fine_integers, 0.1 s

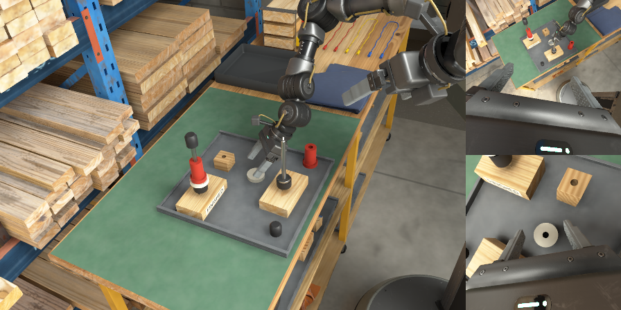R 560 -311 61, 61 4 -79, 7 -100 0, 76. L 383 104 560, 36 -58 -73, -93 -28 -24, 110. Camera 648 690 982, -2 -75 -66, -99 10 -9
55999,-31150,6063,-29546,-1014,-10024,7607,38315,10416,56029,21084,-17207,10133,11000

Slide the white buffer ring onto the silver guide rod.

55955,-31059,4332,-29548,-1041,-10007,7607,38321,10414,56024,21101,-17189,10138,11000
